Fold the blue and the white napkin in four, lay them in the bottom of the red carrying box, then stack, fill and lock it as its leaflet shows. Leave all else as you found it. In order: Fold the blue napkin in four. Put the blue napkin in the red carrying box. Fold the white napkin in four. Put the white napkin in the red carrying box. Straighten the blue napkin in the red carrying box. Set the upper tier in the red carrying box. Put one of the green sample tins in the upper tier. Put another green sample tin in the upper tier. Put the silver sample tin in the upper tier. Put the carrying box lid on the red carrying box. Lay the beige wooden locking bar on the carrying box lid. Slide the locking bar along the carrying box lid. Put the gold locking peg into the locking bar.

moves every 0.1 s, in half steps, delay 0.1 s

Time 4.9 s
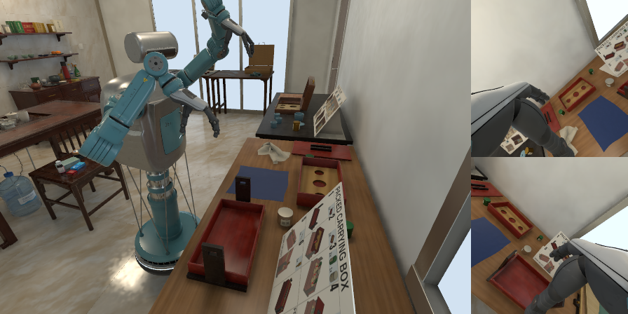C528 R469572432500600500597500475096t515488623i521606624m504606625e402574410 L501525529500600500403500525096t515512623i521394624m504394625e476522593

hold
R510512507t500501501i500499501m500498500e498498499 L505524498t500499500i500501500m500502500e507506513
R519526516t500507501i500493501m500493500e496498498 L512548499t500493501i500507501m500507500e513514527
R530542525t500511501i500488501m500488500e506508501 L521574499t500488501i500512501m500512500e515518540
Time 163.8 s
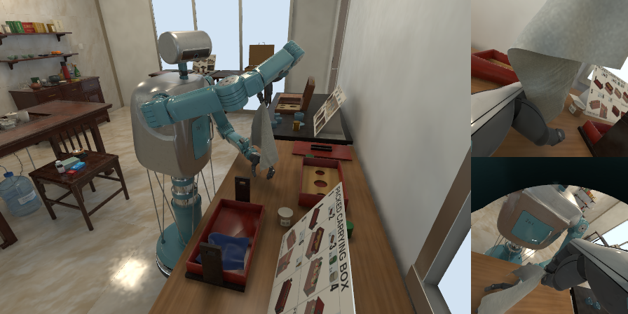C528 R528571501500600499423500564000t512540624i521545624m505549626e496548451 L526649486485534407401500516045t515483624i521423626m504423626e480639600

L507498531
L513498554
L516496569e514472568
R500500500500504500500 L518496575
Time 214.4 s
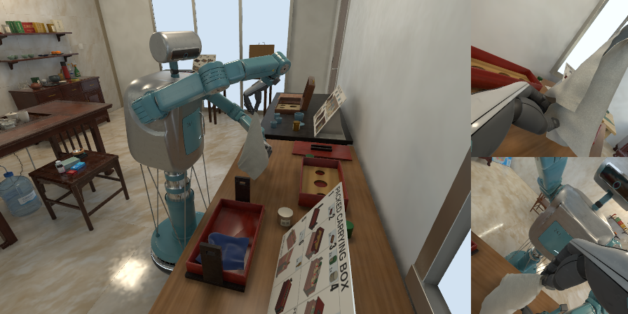C528 R517581505501600500404501527000t510539625i520544623m502549626e481539469 L522638508444521420418500557003t515461625i521443625m504444625e496617623

Lt500494500i500505500m500505500
Lt500495500i500505500m500505500
Lt500494499i500506499m500505500
Lt500495499i500508498m500505500
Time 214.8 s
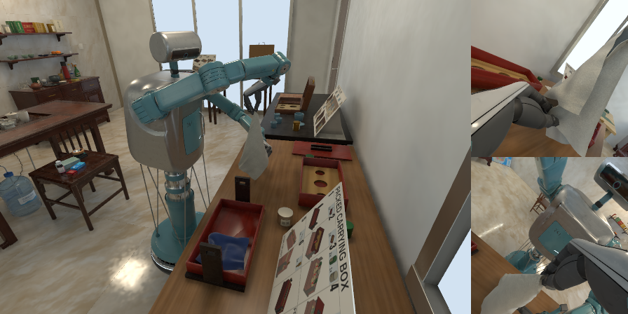C528 R517581505501600500404501527000t510539625i520544623m502549626e481539469 L522638508444521420418500557000t515459626i521446626m504449626e496617623

Lt500491498i499508498m501504499
Lt501482494i498512495m501506497
Lt502474490i498516493m501508495
Lt503473490i498517493
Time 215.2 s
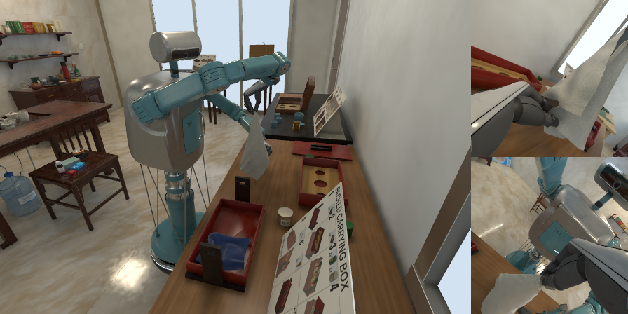C528 R517581505501600500404501527000t510539625i520544623m502549626e481539469 L522638508444521420418500557000t514458626i521448626m504451626e496617623

Lm501508496
L503498504
L510494516
L515490528
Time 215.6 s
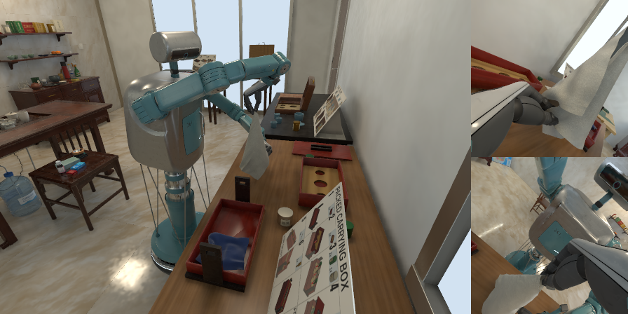C528 R517581505501600500404501527000t510539625i520544623m502549626e481539469 L523637508444521420418500557000t515456625i526451625m505452626e496617623

L518488534
L520488535e500484522
L518490534
L515490528
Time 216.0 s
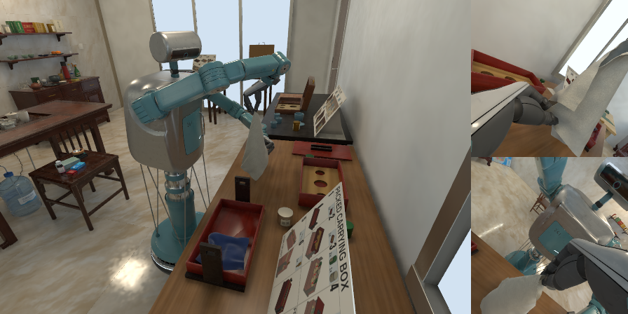C528 R517581505501600500404501527000t510539625i520544623m502549626e481539469 L527635516444521420418500557000t515456625i526451625m505452626e496615627

R500500500 L508496515499500502500
hold
L500500500
hold
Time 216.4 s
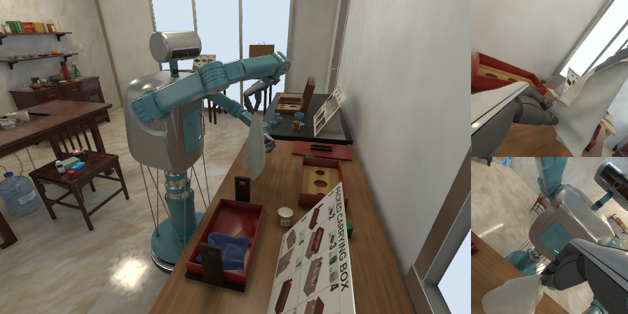C528 R517581505501600500404501527000t510539625i520544623m502549626e481539469 L528634518444520420418500557000t515456625i526451625m505452626e496614630

hold
hold
hold
hold
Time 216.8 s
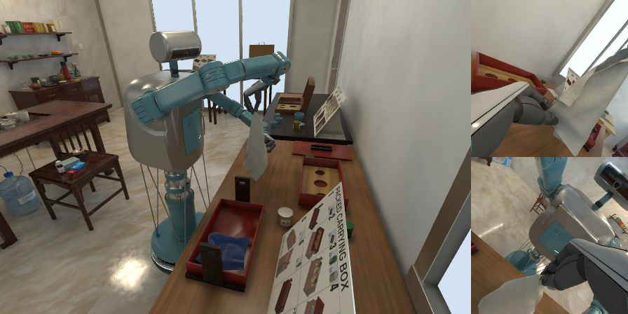C528 R517581505501600500404501527000t510539625i520544623m502549626e481539469 L528634518444520420418500557000t515456625i526451625m505452626e496614630

hold
hold
hold
hold
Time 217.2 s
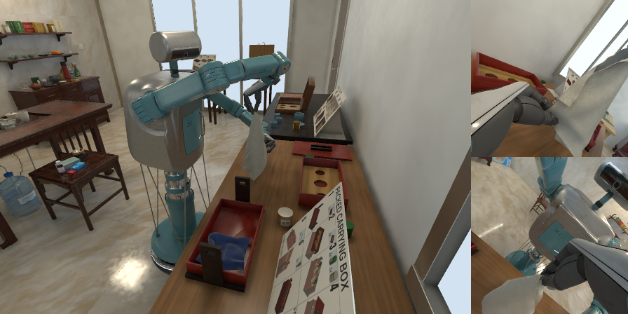C528 R517581505501600500404501527000t510539625i520544623m502549626e481539469 L528634518444520420418500557000t515456625i526451625m505452626e496614630

hold
hold
hold
hold
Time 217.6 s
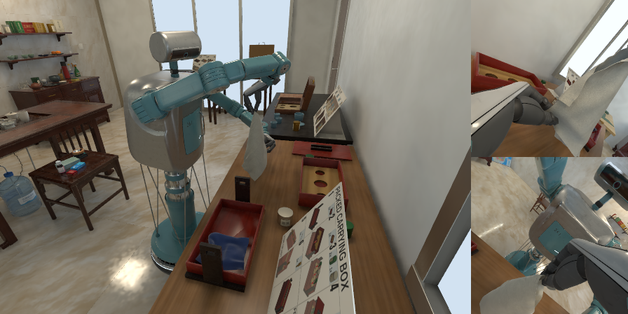C528 R517581505501600500404501527000t510539625i520544623m502549626e481539469 L528634518444520420418500557000t515456625i526451625m505452626e496614630

hold
hold
hold
hold
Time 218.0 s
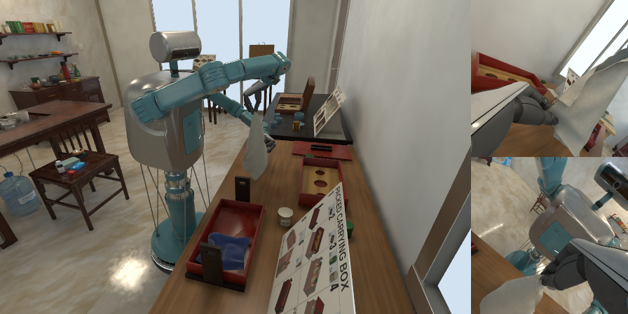C528 R517581505501600500404501527000t510539625i520544623m502549626e481539469 L528634518444520420418500557000t515456625i526451625m505452626e496614630

hold
hold
hold
hold
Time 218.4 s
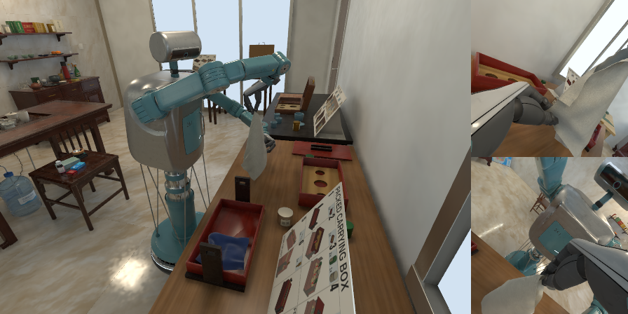C528 R517581505501600500404501527000t510539625i520544623m502549626e481539469 L528634518444520420418500557000t515456625i526451625m505452626e496614630

hold
hold
hold
hold
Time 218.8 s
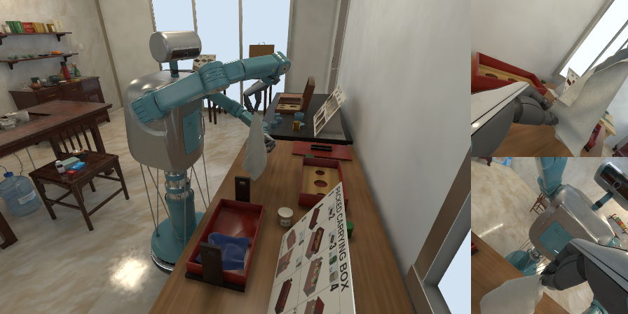C528 R517581505501600500404501527000t510539625i520544623m502549626e481539469 L528634518444520420418500557000t515456625i526451625m505452626e496614630

hold
hold
hold
hold
R497500501502512501500 L499496502
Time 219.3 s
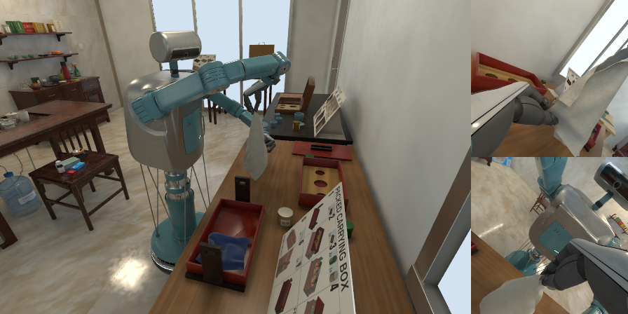C528 R517581505501600500404501527000t510539625i520544623m502549626e481539469 L528634518444520420418500557000t515456625i526451625m505452626e496614630

R496498500502526501500 L499492506503500499500
R492498498500536500500e491502457 L497490510
R492496498500542500500e493512449 L495488509503498499500
R492496498500544500500e491512448 L495488509503498499500
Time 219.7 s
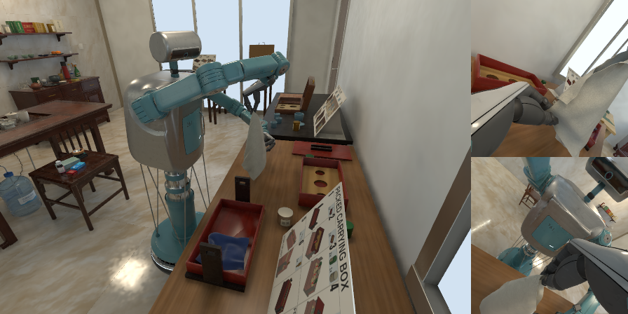C528 R515580505501600500411501545000t510539625i520544623m502549626e480538464 L528633520444522420418499557000t515456625i526451625m505452626e496612631

R495498497500544500500e487512448 L497488510503498499500
R492498498500544500500 L494486511505498498500
R492498498502546501500e481506450 L496486512
R492496498502548501500e480516447 L496486512505500498500
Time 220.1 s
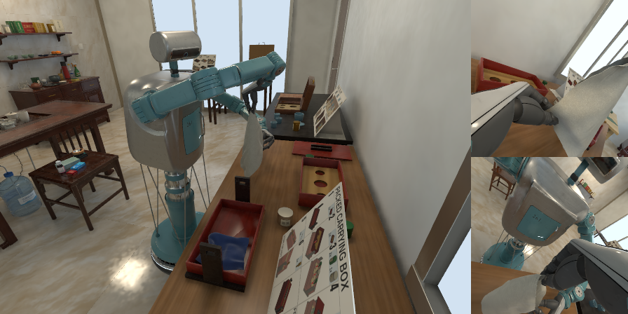C528 R514580505501600499430501571000t511539625i520544623m502548626e477541453 L527630522446525420417499556000t515456625i526451625m505452626e497608635

R493496496502548501500e481518450 L496484512508498497500m500508496
R493496496500548500500e472510449 L494482515511498497500
R493496496500548500500e466498453 L493480517513498498500
R494496495500550500500e465488459 L494476520515498497500
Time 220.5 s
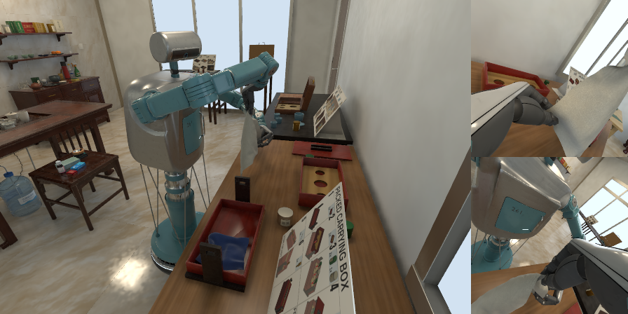C528 R512579504501600500459501591000t511539625i520544623m502548626e472543442 L526627525447531421416497554000t515456625i526451625m504453626e499601639

R493496492502550501500e462486460 L495476522518498496500
R494496490502550501500e458486460 L493472526522498496500
R494496490500550500500e458484464 L490470528528498494500
R493500492500544500500e463484472 L488466532531498493500e511382510
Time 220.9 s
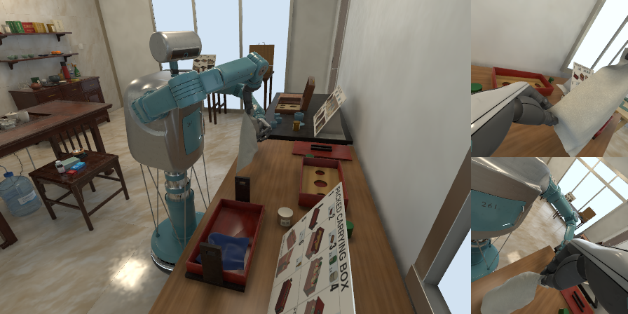C528 R511578503500600500494500600000t511539625i520545624m502548625e464540434 L524622530450543425415492552000t515456625i526450626m504453625e502585643

R490502493502538501500e465486477 L487464534535500493500e496406512
R485506494502532501500 L483464536539500494500e488434514
R479510496500524500500 L478458538545500492500e486440510
R472512497500514500500 L473454538549500492500
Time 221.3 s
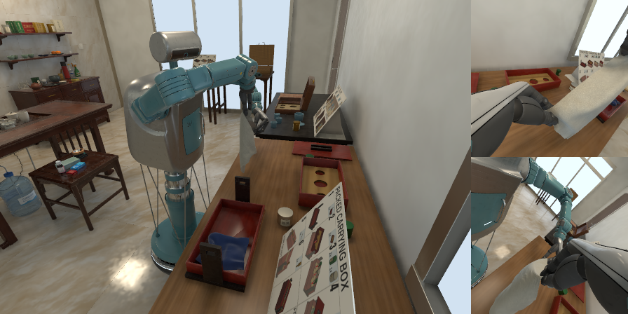C528 R509579501500600500521500598000t511539625i520545624m502547625e456537428 L521615538453564439414483548000t515455625i526450626m504453625e502565646

R466516500500506500500 L471454539551502493500
R465524502 L467458537550504495500
R462530507 L464462535549506496500
R459538510 L460468533549508496500
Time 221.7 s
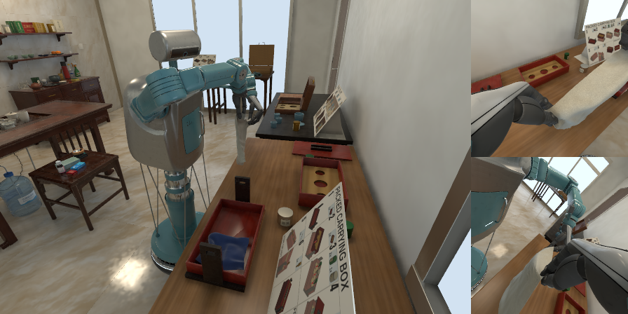C528 R502583502500600500525500597000t512539625i520545624m502547625e451537425 L515607547457583466413472541000t515455625i526450626m504454625e500552646

R457544514 L457474531547508497500e504438462
R456548515 L457480527543510500500
R457548518e492504494 L458486523540510501500
R459544517e494496499 L462488521536508501500
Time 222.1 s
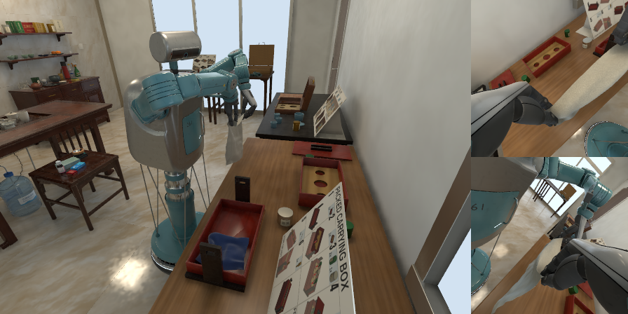C528 R493593505500600500525500597000t512539625i520545624m502547625e449539422 L507602555458591497415461535000t515455625i526450626m504454625e501541639

R465540516 L466492518529506501500
R476530512 L476494512520506501500
R487514507 L488498505511504501500
hold
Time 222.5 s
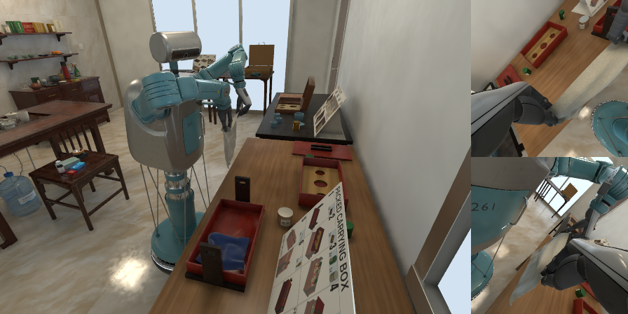C528 R486600508500600500525500597000t512539625i520545624m502547625e448539422 L500600559458589515416455531000t515455625i526450626m504454625e502534632

hold
hold
hold
hold
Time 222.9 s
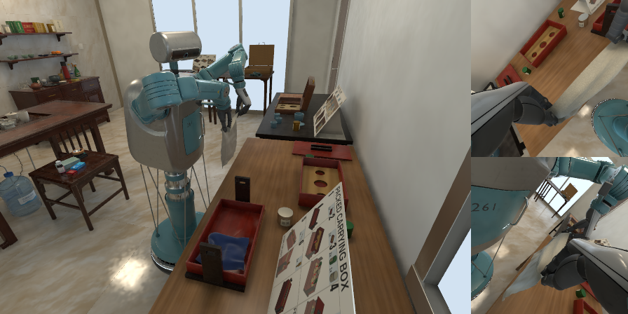C528 R486600508500600500525500597000t512539625i520545624m502547625e448539422 L500600559458589516416455530000t515455625i526450626m504454625e502533632

hold
hold
hold
hold
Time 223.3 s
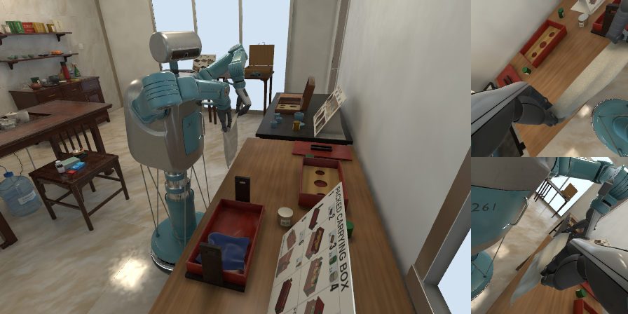C528 R486600508500600500525500597000t512539625i520545624m502547625e448539422 L500600559457589516416455530000t515455625i526450626m504454625e502533632

hold
hold
hold
hold
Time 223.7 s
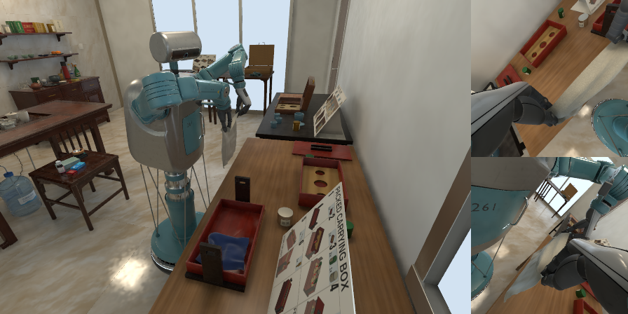C528 R486600508500600500525500597000t512539625i520545624m502547625e448539422 L500600559457589516416455530000t515455625i526450626m504454625e502533632

hold
hold
hold
hold
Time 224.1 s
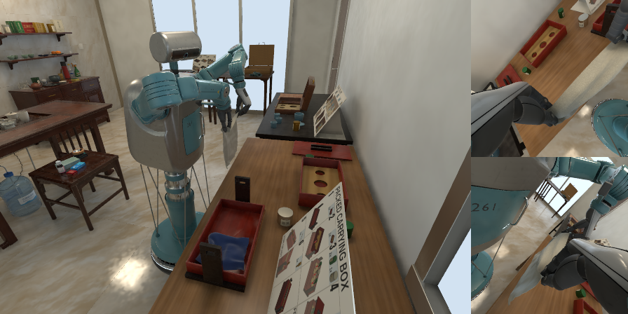C528 R486600508500600500525500597000t512539625i520545624m502547625e448539422 L500600559457589516416455530000t515455625i526450626m504454625e502533632

hold
hold
hold
hold
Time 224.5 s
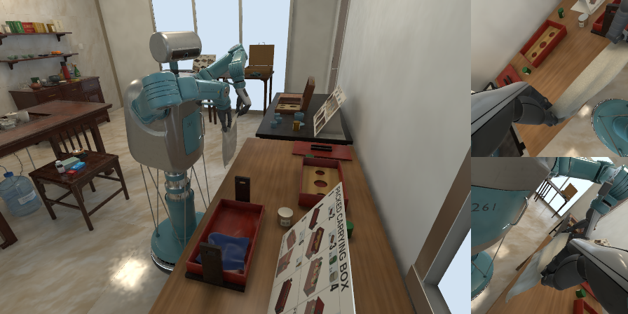C528 R486600508500600500525500597000t512539625i520545624m502547625e448539422 L500600559457589516416455530000t515455625i526450626m504454625e502533632

hold
hold
hold
hold
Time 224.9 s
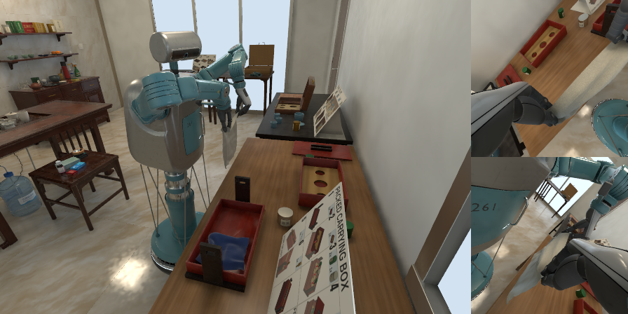C528 R486600508500600500525500597000t512539625i520545624m502547625e448539422 L500600559457589516416455530000t515455625i526450626m504454625e502533632

hold
hold
R522512493500502500500 L521510495
R542524488500504500500 L541524490
R551542484 L552542487
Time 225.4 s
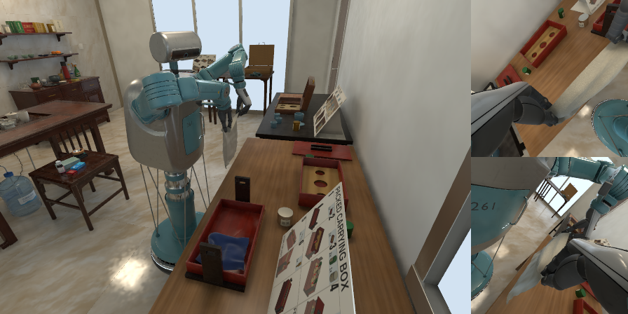C528 R487601507500600500525500597000t512539625i520545624m502547625e449540422 L502601558458589516416455531000t515455625i526450626m504454625e503534631

R550556486e529528506 L549554487e522522480
R548564486500500500500e531532509 L548562486e524524476
R549566487e531536509 L549566487e525532477
R553568485 L554568487e525536477
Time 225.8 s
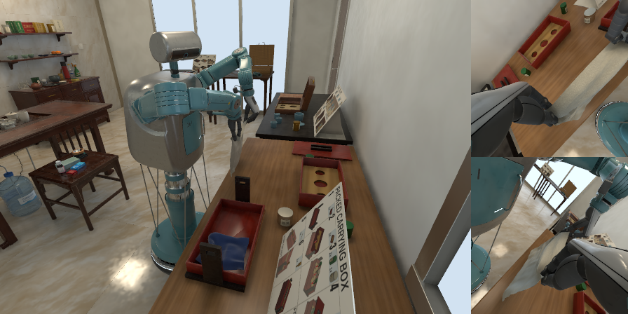C528 R498611505500600500527500596000t512539625i520545624m502547625e455546423 L512611555457589516416454530000t515455625i526450626m504454625e508539627

R556566484 L557566487e524536476
R557564482502500496500 L558566485500500500500e524538472
R557562482503500495500 L558566485e524536467
R557562482501502494500 L558564483500500500500
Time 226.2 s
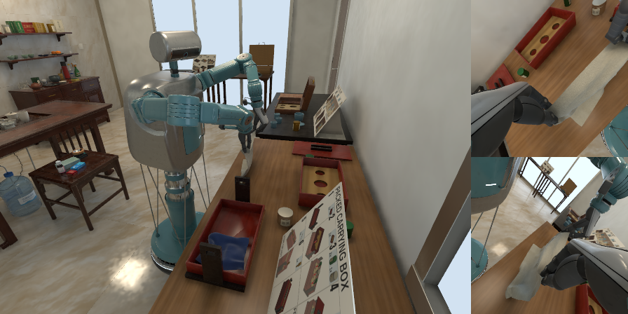C528 R509625501500600501526499596000t512539625i520545624m502547625e461556426 L524625553457589516417454530000t515455625i526450626m504454625e513547621

R558562485501502494500 L560562484
R558562483504500493500 L559564486500500500500
R558560483504500493500 L559562486499500502500
R558558480503500490500 L560560484499500502500
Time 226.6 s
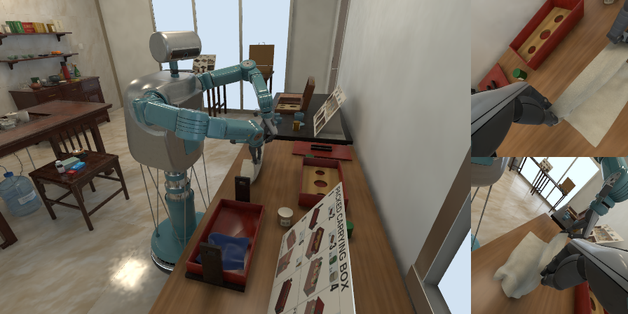C528 R522639498504600503526496596000t512539625i520545624m502547625e466567428 L536638549456588516417453530000t515454625i526450626m504454625e517555614

R558556483503502490500e514552521 L562556485502500501500
R559552481505502491500e516550526 L563554483502500501500
R559550481505502491500 L561550482
R557546482503502490500 L558546485499500502500
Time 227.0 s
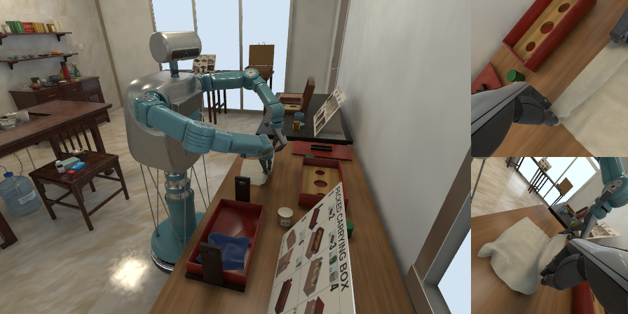C528 R534651495509599506527492596000t512539625i520545624m502547625e470579433 L548650546454587517418451530000t515454625i526450626m504454625e520566604

R553540485503500490500 L552542487
R548532486502500492500 L548536486500500500500
R538528488503502495500 L540528489
R522516493 L523516494
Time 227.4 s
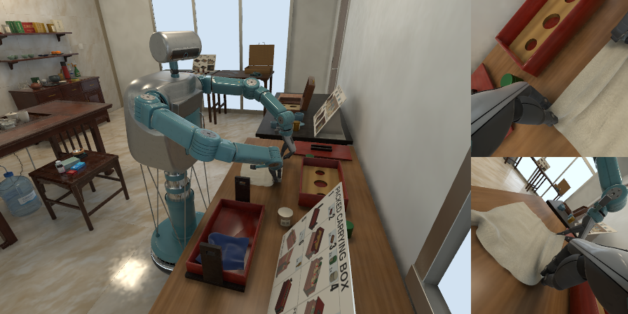C528 R545659492515599508526488596000t512539625i520545624m502547625e473590441 L560659543453586517419450530000t515454625i526450626m504454625e519577593

hold
hold
L500500500500500500500
hold
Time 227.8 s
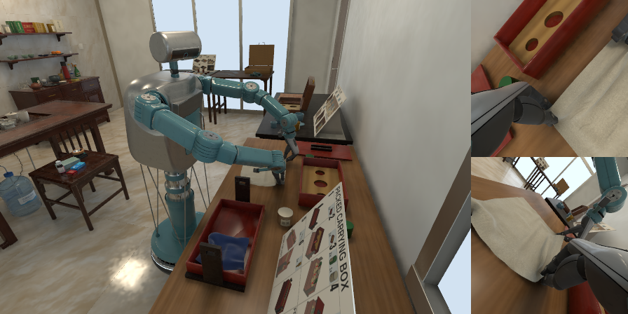C528 R548661491516598509527487596000t512539625i520545624m502547625e473592444 L562661542453587517419450530000t515454625i526450626m504454625e519579590

hold
hold
Rt505520492i500492496m502495497 Lt502481492i493513494m501504497
Rt504507497i501504500m501504499 Lt501496497i495503498m500494499
Rt503492499i500515502m500513500 Lt500517501i498490500m500485501
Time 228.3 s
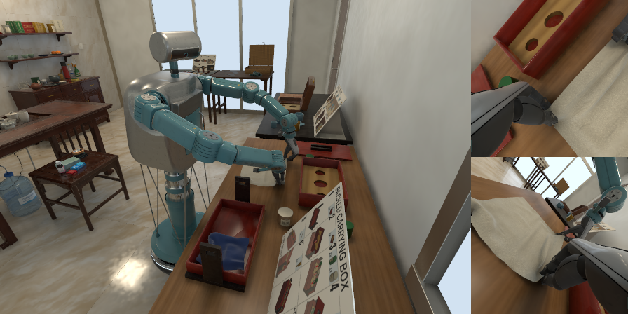C528 R548661491516598509527487595000t512540625i522546624m503548625e473592444 L562661542453587517419450530000t514454625i523448626m504452625e519580590

Rt503486500i500518502m501514500 Lt500522501i499487499m500485500
Rt502484500i499518500m501514500 Lt501520500i499485499m500486500
Rt500491500i499510499m501509500 Lt501509499i499491500
Rt500497500i499504499 Lt501502499i500497500
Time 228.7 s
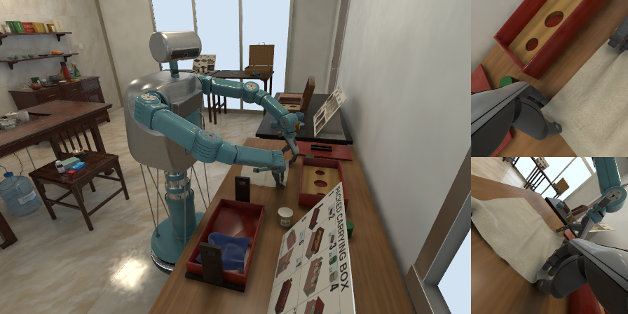C528 R548661491516598509527487595023t515527624i521566625m504564625e473592444 L563661542453587517419450530025t515474625i521433625m504435625e519580590

Lt500499500
R499500497t500501501i500499501 Li500501500
R498500495t500501500
R497500489 L503498504
R496498482 L511494510
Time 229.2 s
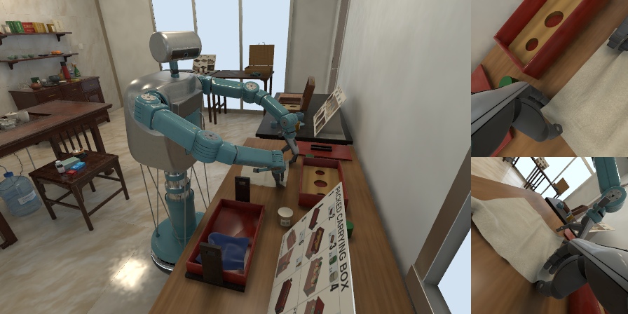C528 R548661490516598509527487595026t515526624i521567626m504567625e473592443 L562661542453587517419450530026t515474625i521433625m504433625e519580590

R494496477 L519492515
R494494477 L521492516
R494486481 L518488514
R495474484e494478481 L516482513
